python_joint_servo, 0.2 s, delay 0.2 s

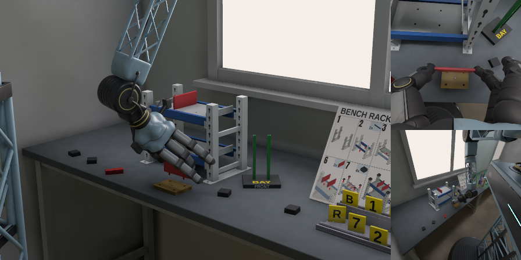R joints 64 85 -4 120 -24 -64 80, 328 -430 75, 52 -37 -77, -57 -83 1, 89, tips 0 -60 176, 30 107 169, 0 53 178, -30 107 170. Torso joints 782. Camera -1200 -755 604, 95 17 -27, 17 -99 -1
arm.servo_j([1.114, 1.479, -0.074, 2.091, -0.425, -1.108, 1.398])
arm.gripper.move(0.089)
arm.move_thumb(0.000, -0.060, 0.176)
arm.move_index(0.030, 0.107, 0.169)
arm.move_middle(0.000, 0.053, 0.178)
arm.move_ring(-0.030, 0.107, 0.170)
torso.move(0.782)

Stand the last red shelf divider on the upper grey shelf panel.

arm.servo_j([1.111, 1.459, -0.077, 2.112, -0.429, -1.111, 1.392])
arm.gripper.move(0.074)
arm.move_thumb(0.000, -0.048, 0.176)
arm.move_index(0.030, 0.096, 0.176)
arm.move_middle(0.000, 0.036, 0.177)
arm.move_ring(-0.030, 0.097, 0.175)
